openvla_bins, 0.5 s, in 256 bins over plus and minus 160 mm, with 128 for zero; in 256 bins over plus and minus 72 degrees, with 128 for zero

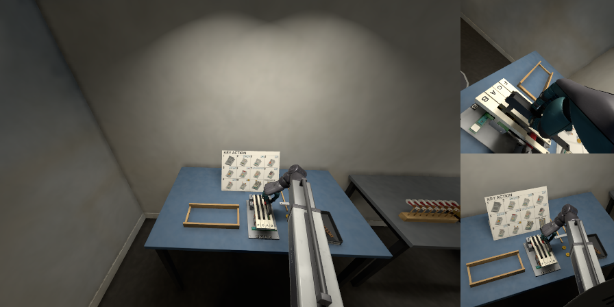R 218 270 866, -3 83 56, -100 -2 -2, 7, tips 15 36 122, 24 58 122, 6 58 123, -8 29 71, -16 29 62. Base. Camera 872, 0 -83 -56

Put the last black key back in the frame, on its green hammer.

127 142 138 124 128 127 0 128 128 128 128 128 128 128 128 128 128 128 128 128 128 128 128 128 128
